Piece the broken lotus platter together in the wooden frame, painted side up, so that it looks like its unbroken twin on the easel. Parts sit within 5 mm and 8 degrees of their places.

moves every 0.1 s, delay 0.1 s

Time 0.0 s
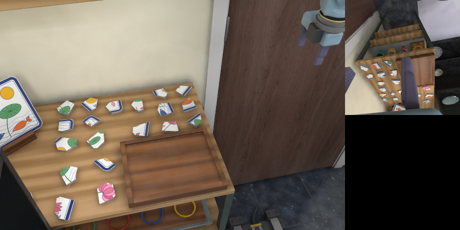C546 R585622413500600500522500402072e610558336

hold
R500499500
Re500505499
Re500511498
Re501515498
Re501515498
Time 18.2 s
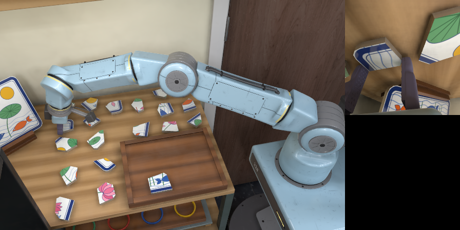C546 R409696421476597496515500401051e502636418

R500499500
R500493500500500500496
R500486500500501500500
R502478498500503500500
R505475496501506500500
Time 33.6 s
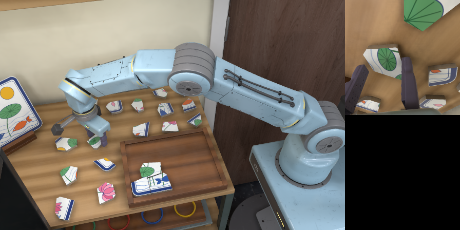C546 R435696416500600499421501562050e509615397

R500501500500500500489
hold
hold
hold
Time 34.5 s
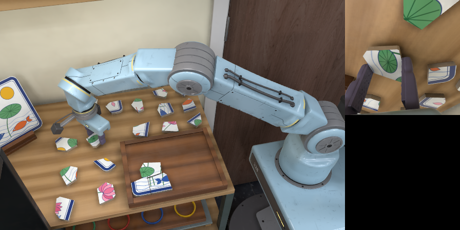C546 R436694416500600499421501562043e510614397

R521478491500506500500
R534486487500510500500
R546493481501514500500
R553498478500516499500
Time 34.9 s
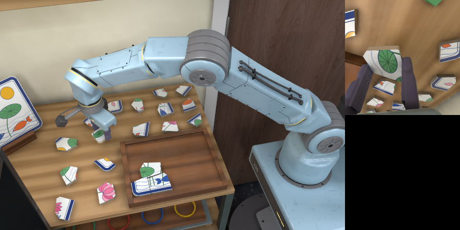C546 R444685412499600499427500569043e517603393

R557499476500516499500
R558499476500517499500
R558499476500517500500
R557501477500517500500
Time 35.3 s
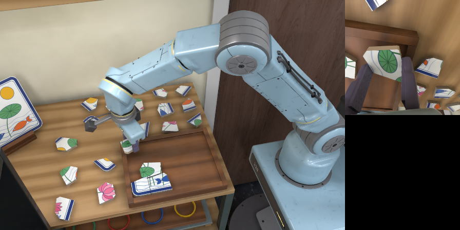C546 R468684402499600499446500584043e534588383

R553502479500515499500
R546505481500513499500
R533506486500510499500
R520506492500506499500
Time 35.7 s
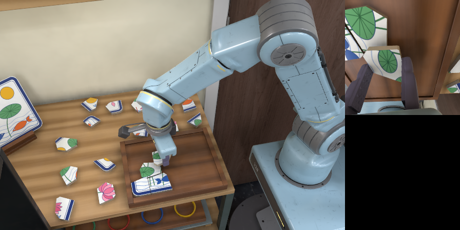C546 R491685393499600500467500594043e549579377

R508504497
R502501499
hold
hold
R500502499499499501500
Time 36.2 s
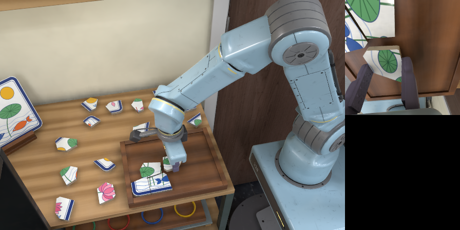C546 R497687390500600500472500596043e552578376

R499504499499498501500
R499506500
R499508500
R500507499
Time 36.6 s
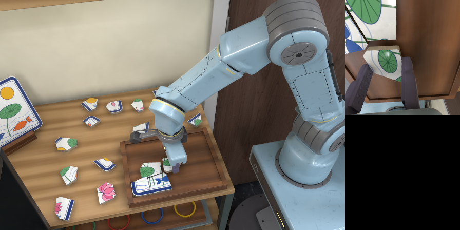C546 R496689390499600499471501596043e550578376

R499504498
R499502499
R499502500
R500501500
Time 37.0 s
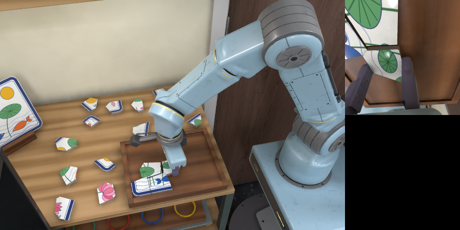C546 R496691390499600499471501596043e549579376

hold
hold
R500500500500500500510
R500500500500500500504
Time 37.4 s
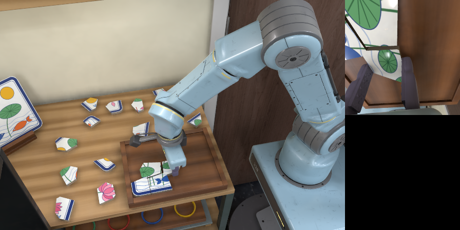C546 R496691390499600499471501596043e549579376

hold
R500498500
R499495500500500500513e503497504
R493491498500498500500
